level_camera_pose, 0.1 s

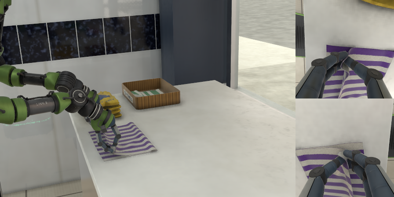R -168 603 1302, 20 98 6, -95 21 -23, 0, tips 0 -5 146, 12 5 147, -12 4 148. L -258 602 1560, 19 98 6, 90 -20 39, 0, tips 0 6 145, 12 -2 146, -12 -5 147. Base. Camera 644, -2 30 95, 100 5 0
R458651575520598506405521477000t500500500i500500500m500500500 L436650640519598506590480539000t500500500i500500500m500500500 B500500500

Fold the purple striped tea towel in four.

R457655575520598506405521477000t500527484i500481490m500477488 L434655639519598506590480540000t500477487i500518490m500519490
